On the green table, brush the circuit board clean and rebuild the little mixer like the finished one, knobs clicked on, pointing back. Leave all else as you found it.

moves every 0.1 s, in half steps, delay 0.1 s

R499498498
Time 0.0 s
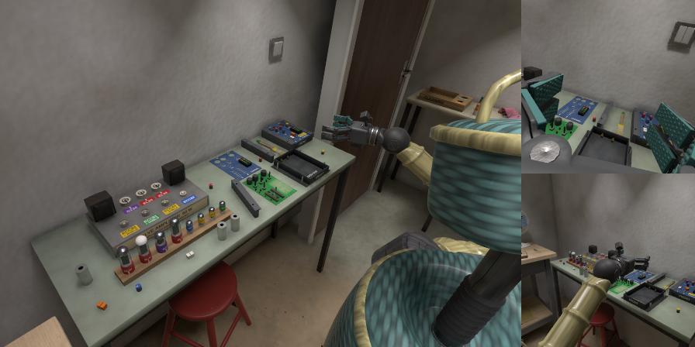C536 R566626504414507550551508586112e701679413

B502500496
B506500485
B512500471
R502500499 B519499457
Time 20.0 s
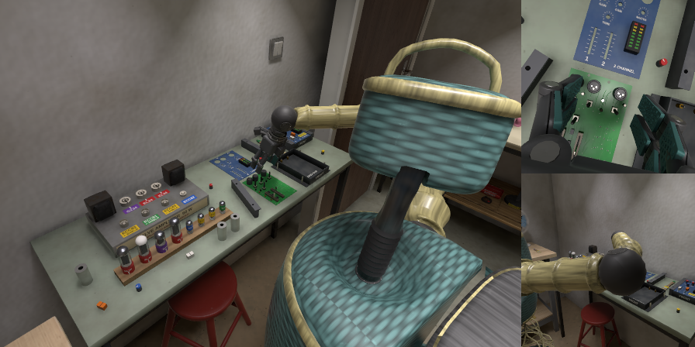C536 R511667501477594523570500571076e645609486

hold
R500502500500500500494
R500522500
R502542499
R499546498
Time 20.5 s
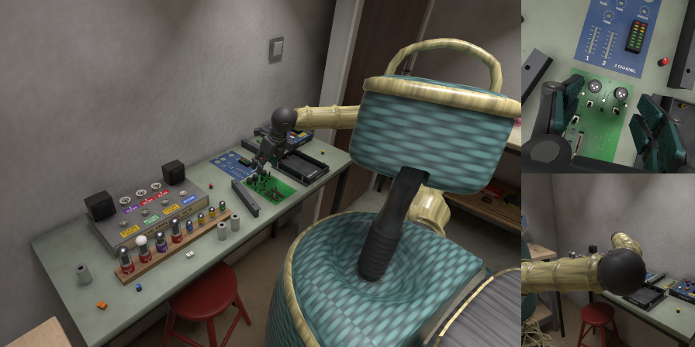C536 R512669500477595523570500572070e645609486

R499538498
R499522498
hold
hold
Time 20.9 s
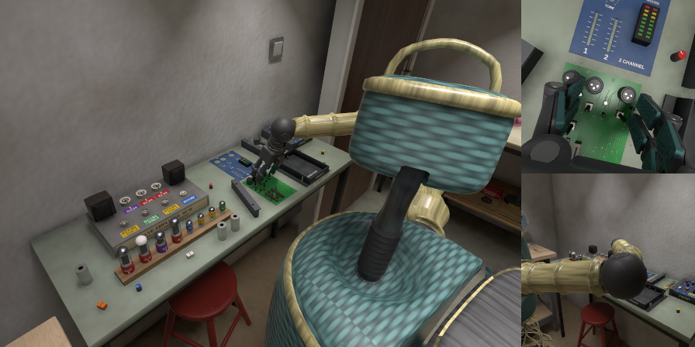C536 R512677500477595523570500572070e645612487

R500498500500502500474
R500500500
hold
hold
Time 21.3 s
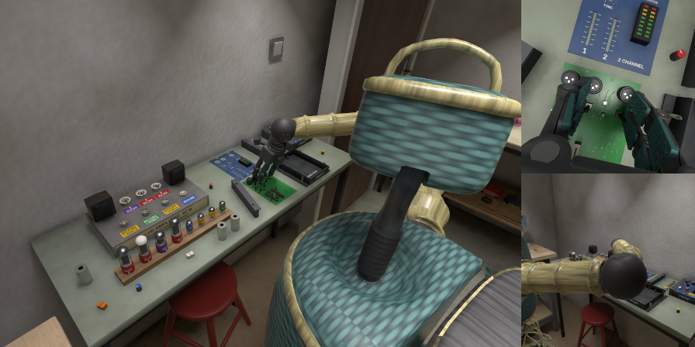C536 R512677500477595523570500571053e645612487

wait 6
R501476502
R508452508
R525438522
R545440540e543504480
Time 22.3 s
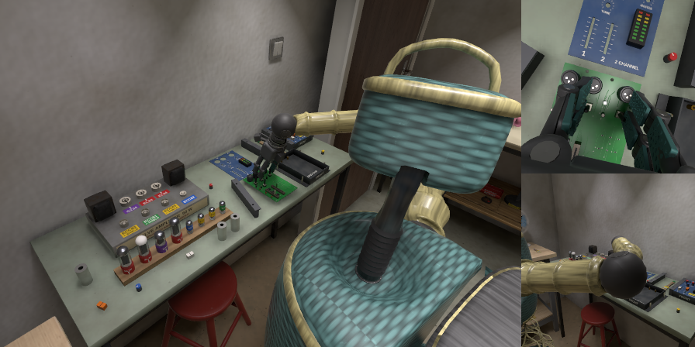C536 R512672501477595523570500571053e646610486

R563458556e555516475
R571480566e558526473
R572494569
R574498569
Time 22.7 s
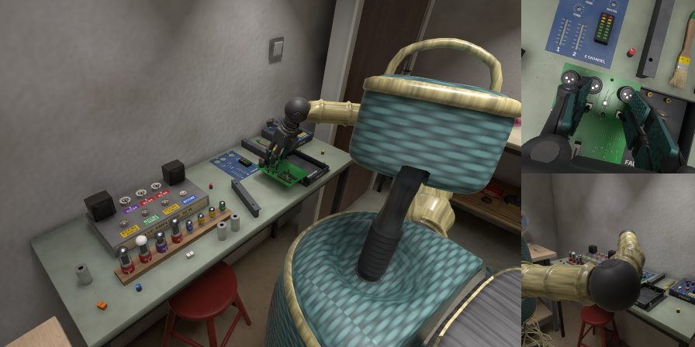C536 R525663513477595522570500571053e657613481

R572500568
R568500563
R552500547
R537500532
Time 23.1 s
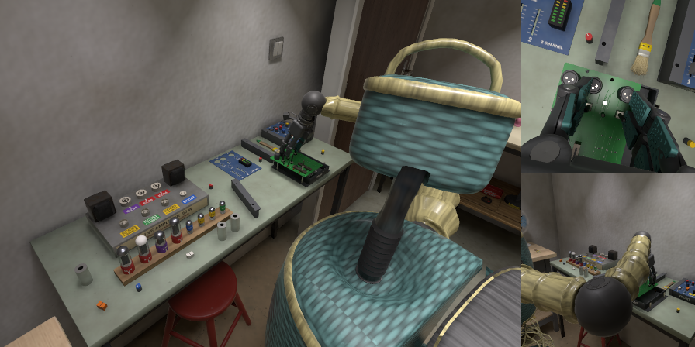C536 R541663528476595522570501571053e667619475

R518500516
R504498505
hold
hold
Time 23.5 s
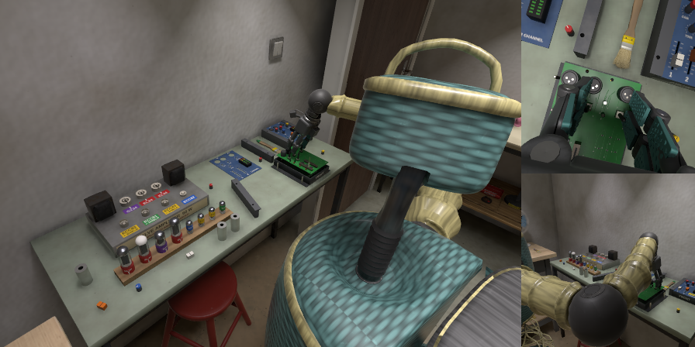C536 R546664532477595523570500571053e670620474

hold
hold
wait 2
R497516497
R497534497
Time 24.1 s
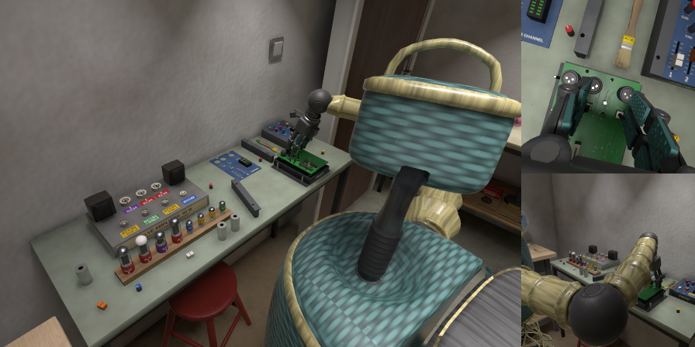C536 R546664532477595523570500571053e670620474

R499538498
R499530498
R499522498
R499516498
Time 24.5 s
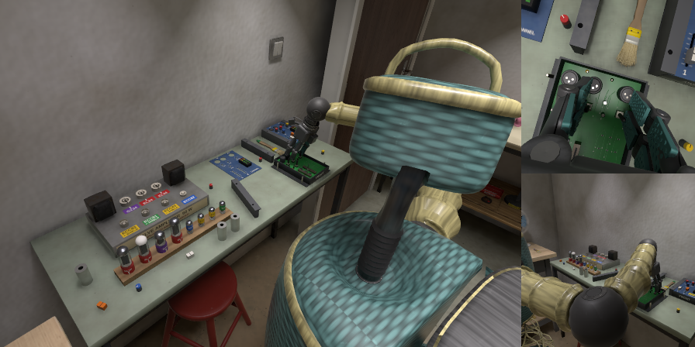C536 R545672532477595523570500571053e670622474

R499508498
hold
hold
R499498498
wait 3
R498500501500500500510
hold
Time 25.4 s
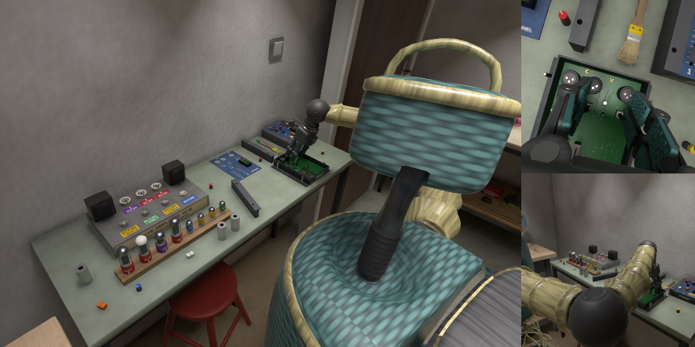C536 R545673532477595523570500571053e670622474

hold
R499498498
R499488498
R499466498
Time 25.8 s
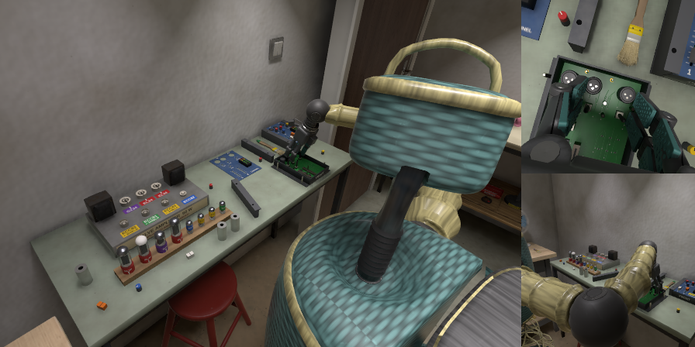C536 R545673532477595523570500571063e670622474

R488450496500500500497
R461452495
R432470494500500500496
R413492493
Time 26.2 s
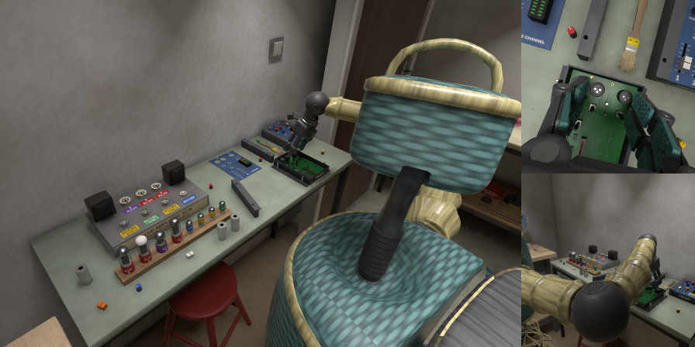C536 R542665532477595523570500571060e667619475

R404508493502500499496
R401516492
R403516491501500502500e422484537
R403516491
